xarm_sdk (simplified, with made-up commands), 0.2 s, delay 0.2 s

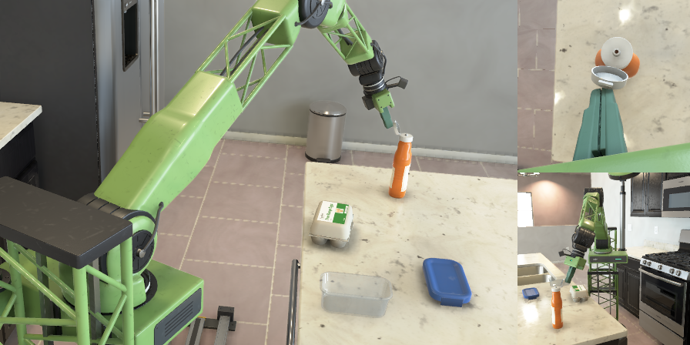R 1127 -164 209, 30 -34 -89, -76 -65 0, 0. Base. Camera -734 -719 911, 80 43 -42, 49 -87 6
arm.set_servo_cartesian([1127.1, -164.3, 209.2, -179.9, -27.1, -49.2])
arm.set_gripper_position(0)
base.move(0.0, 0.0, 0.0)

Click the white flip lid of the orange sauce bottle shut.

arm.set_servo_cartesian([1138.3, -199.1, 218.9, -180.0, -27.1, -49.2])
base.move(-0.2, -0.1, 0.0)
